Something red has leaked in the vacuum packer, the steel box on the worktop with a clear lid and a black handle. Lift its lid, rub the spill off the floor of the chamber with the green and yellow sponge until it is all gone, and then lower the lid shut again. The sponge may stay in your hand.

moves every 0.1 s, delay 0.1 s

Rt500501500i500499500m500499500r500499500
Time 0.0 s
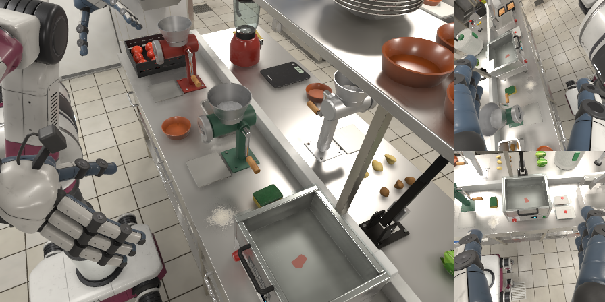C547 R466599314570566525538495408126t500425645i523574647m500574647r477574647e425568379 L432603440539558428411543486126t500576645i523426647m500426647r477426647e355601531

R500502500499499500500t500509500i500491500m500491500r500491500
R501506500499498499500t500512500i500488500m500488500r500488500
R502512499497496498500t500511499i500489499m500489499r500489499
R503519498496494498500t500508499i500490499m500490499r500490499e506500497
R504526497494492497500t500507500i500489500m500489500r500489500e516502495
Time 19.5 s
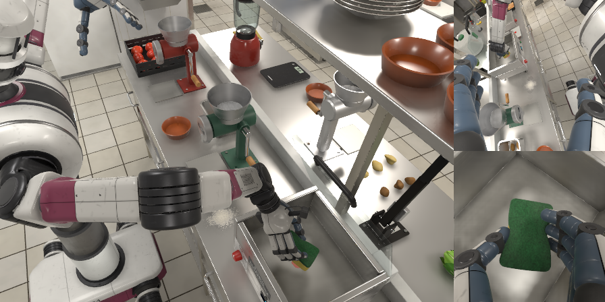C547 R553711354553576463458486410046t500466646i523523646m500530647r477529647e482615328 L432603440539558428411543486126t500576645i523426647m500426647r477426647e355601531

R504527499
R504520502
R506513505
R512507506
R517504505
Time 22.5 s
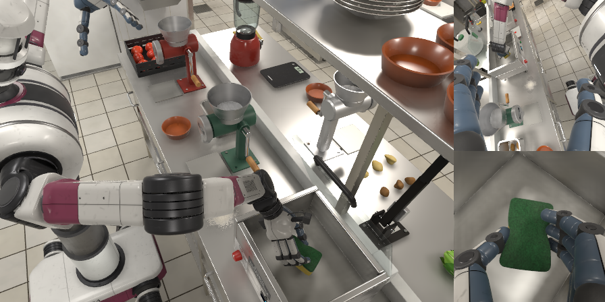C547 R554711353555576465460487409046t500466646i523523646m500530647r477529647e483618328 L432603440539558428411543486126t500576645i523426647m500426647r477426647e355601531

R477454488499495499500
R473455487500495499500
R471455485499495499500
R470455485499495499500e467485460
R470455486499495500500e465490460
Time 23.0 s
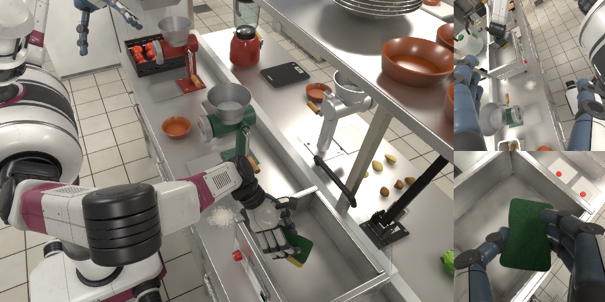C547 R543689347559574469467487406046t500466646i523524646m500530647r477529647e469604310 L432603440539558428411543486126t500576645i523426647m500426647r477426647e355601531

R471456485499495500500
R471457485499495499500
R474461488499496499500e471509466
R479468490499497500500e485532466
R487481493e497535475
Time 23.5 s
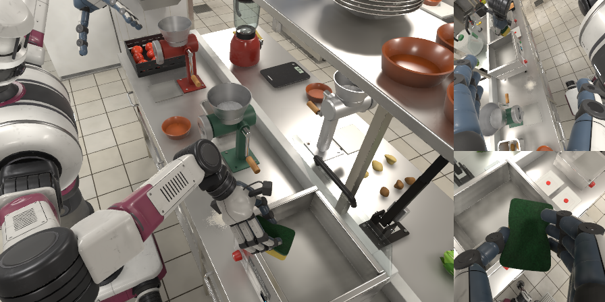C547 R527664340564573475477487403046t500466646i523524646m500530647r477529647e450603290 L432603440539557428411543486126t500576645i523426647m500426647r477426647e355601531

R495492496e502521489
R499498499499500500500
hold
hold
hold
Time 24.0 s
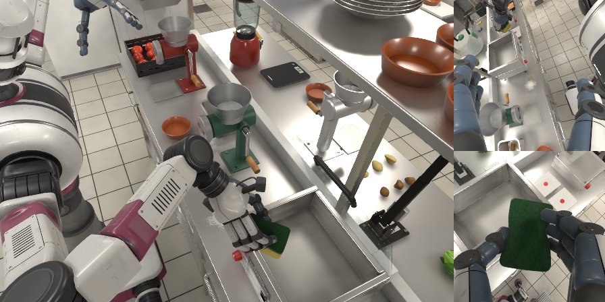C547 R524661339564573475479486403046t500466646i523524646m500530647r477529647e450614283 L432603440539558428411543486126t500576645i523426647m500426647r477426647e355601531

hold
hold
R500499500
hold
hold
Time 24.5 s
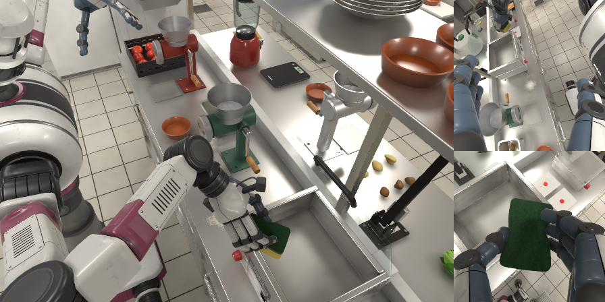C547 R524660339564573475478486403046t500466646i523524646m500530647r477529647e450614283 L432603440539558428411543486126t500576645i523426647m500426647r477426647e355601531

hold
R500500501
hold
hold
R502494501e502502501
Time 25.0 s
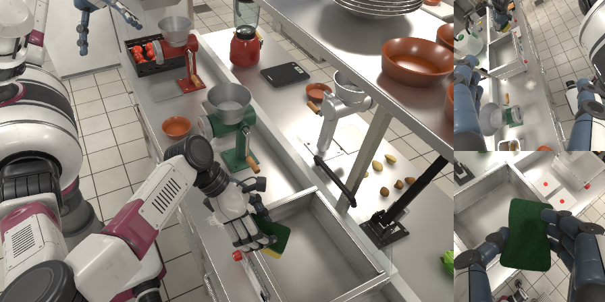C547 R525660339564573475478486403046t500466646i523524646m500530647r477529647e450613283 L432603440539558428411543486126t500576645i523426647m500426647r477426647e355601531

R503486503500499501500e504502502
R506475506499497503500e506498505
R509464508499496504500e508493510
R512455511499496505500e511489515
R515450512498496505500e511482520
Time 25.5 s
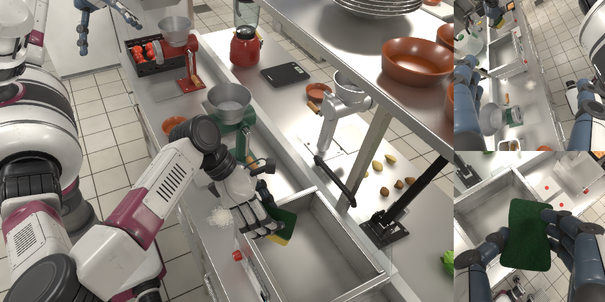C547 R527650341562575477482485403046t500466646i523524646m500530647r477529647e452612285 L432603440539558428411543486126t500576645i523426647m500426647r477426647e355601531

R520449514498495505500e509473526
R524451515498495505500
R529456517498495505500
R535463517498494504500
R541473516498494504500
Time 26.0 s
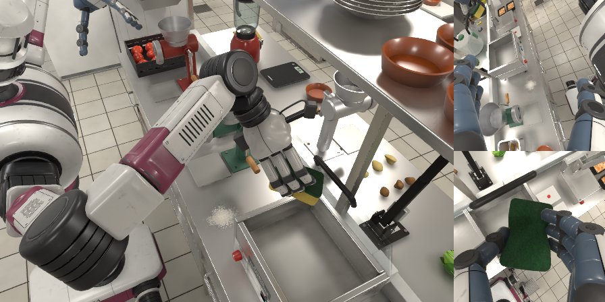C547 R540623349555581479493480402046t500466646i523524646m500530647r477529647e458599301 L432603440539558428411543486126t500576645i523426647m500426647r477426647e355601531

R543484514498495504500
R540499511499496503500
R532511507499497502500
R516519500
R499523494500499499500
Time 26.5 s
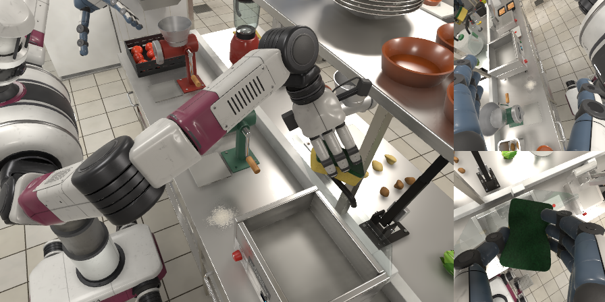C547 R559620356550584482503477403046t500466646i523524646m500530647r477529647e468595321 L433603440539558428411543486126t500576645i523426647m500426647r477426647e355601531

R483525488501499497500
R472527485501500496500
R466532482502500496500
R465535481502500497500
R466538481502500497500
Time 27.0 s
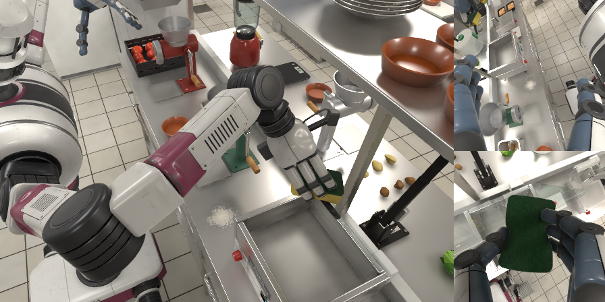C547 R549631351556581484502479402047t500466646i523524646m500531647r477529647e463601304 L432603441539557428411543486126t500576645i523426647m500426647r477426647e355601531

R468540483502500497500
R470543485502500497500e489545463
R472545485502501497500e491552467
R475547486502501497500
R478548488502501496500
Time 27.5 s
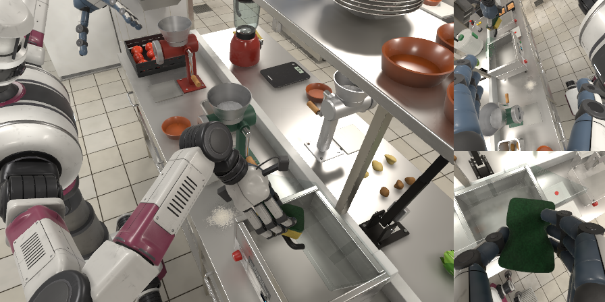C547 R531653342563577487501483402047t500466646i523524646m500531647r477529647e455621284 L432603440539558428411543486126t500576645i523426647m500426647r477426647e355601531

R480549490502500496500
R482550491502500497500
R486550492502500498500
R489548494501500498500
R492543496
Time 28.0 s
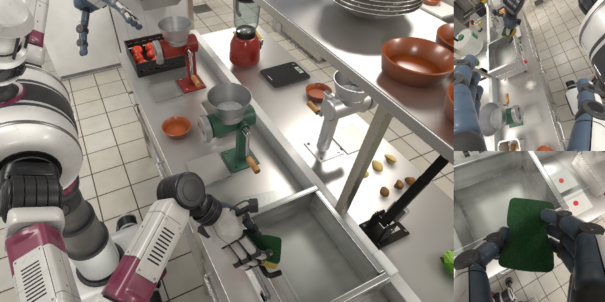C547 R522677337568573490500486401047t500466646i523524646m500531647r477529647e447645274 L432603440539558428411543486126t500576645i523426647m500426647r477426647e355601531

R495537498
R497530499
R499524499
R499518499501500500500
R500514499
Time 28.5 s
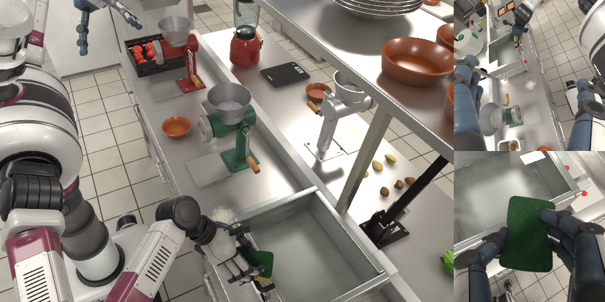C547 R519693336568572490500486401047t500466646i523524646m500531647r477529647e443653272 L432603440539558428411543486126t500576645i523426647m500426647r477426647e355601531

R500510500
R501507500
hold
hold
hold
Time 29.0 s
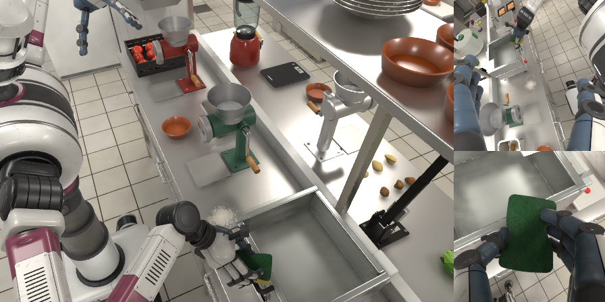C547 R519697336568572490500486401047t500466646i523524646m500531647r477529647e443654272 L432603440539558428411543486126t500576645i523426647m500426647r477426647e355601531

R501498500
R501491499
R501480495500500499500
R501470490500500496500
R500464484500499494500
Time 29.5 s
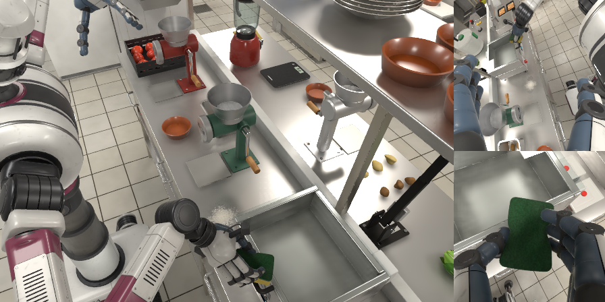C547 R520691335569572490500487401047t500466646i523524646m500531647r477529647e442655271 L433603440539558428411543486126t500576645i523426647m500426647r477426647e355601531

R500464480500499493500
R500472482500500493500
R500481487500500495500
R500490494
hold
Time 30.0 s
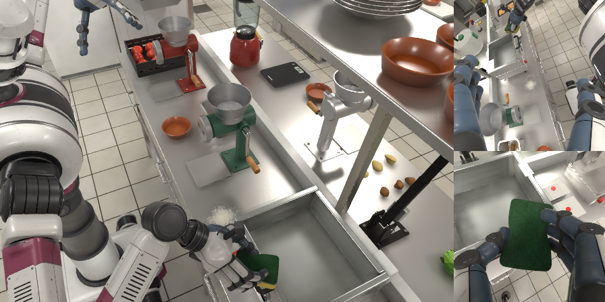C547 R520676327576564491500487401047t500466646i523524646m500530647r477529647e434666270 L432603440539558428411543486126t500576645i523426647m500426647r477426647e355601531

hold
hold
hold
hold
hold
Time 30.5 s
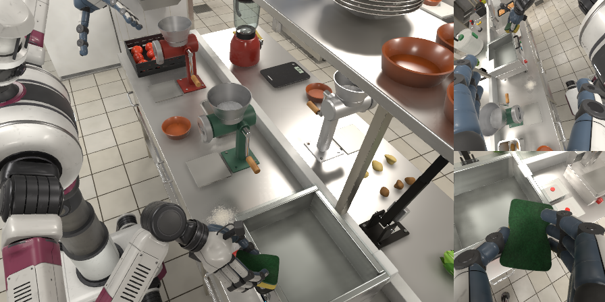C547 R520676327576564491500487401047t500466646i523524646m500530647r477529647e434666270 L432603440539558428411543486126t500576645i523426647m500426647r477426647e355601531

hold
hold
hold
hold
hold
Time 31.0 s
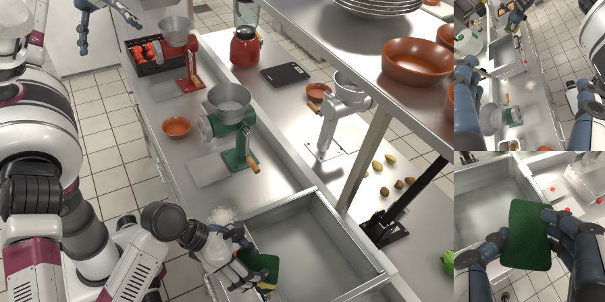C547 R520676327576564491500487401047t500466646i523524646m500530647r477529647e434666270 L432603440539558428411543486126t500576645i523426647m500426647r477426647e355601531

hold
hold
hold
hold
hold
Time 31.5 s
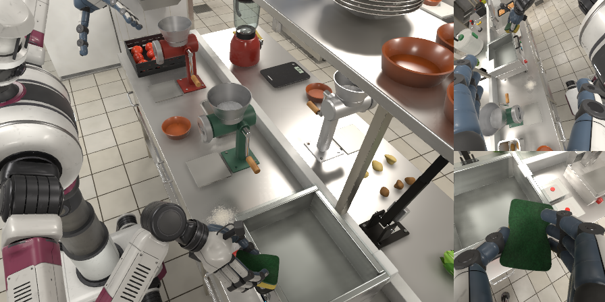C547 R520676327576564491500487401047t500466646i523524646m500530647r477529647e434666270 L432603440539558428411543486126t500576645i523426647m500426647r477426647e355601531

done
